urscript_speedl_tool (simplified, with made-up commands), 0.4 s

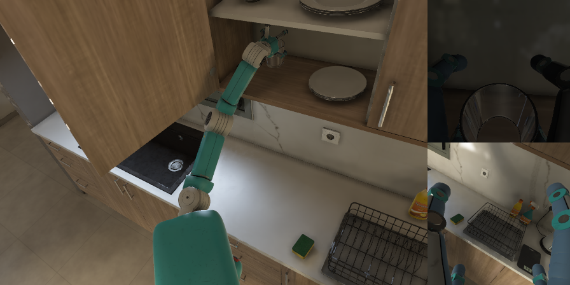R 269 776 97, 24 30 92, 83 43 -36, 126, tips 0 -73 123, 72 0 123, 0 72 123, -72 0 123. L 151 641 1180, 45 26 85, 72 -68 -17, 98, tips 0 53 123, 53 0 123, 0 -58 122, -58 0 122. Camera 2327, -11 70 71, 99 15 0

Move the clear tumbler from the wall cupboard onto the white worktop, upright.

right: speedl(in_tool([0.000, 0.000, 0.000, 0.00, 0.00, 0.00]), a=5)
right: rq_move(0)
right: set_thumb([0.000, 0.000, 0.000])
right: set_index([0.000, 0.000, 0.000])
right: set_middle([0.000, 0.000, 0.000])
right: set_ring([0.000, 0.000, 0.000])
left: speedl(in_tool([-0.028, -0.003, -0.103, -0.07, -0.07, 0.03]), a=5)
left: rq_move(87)
left: set_thumb([0.000, 0.000, 0.000])
left: set_index([0.000, 0.000, 0.000])
left: set_middle([0.000, 0.010, -0.003])
left: set_ring([0.009, 0.000, -0.001])
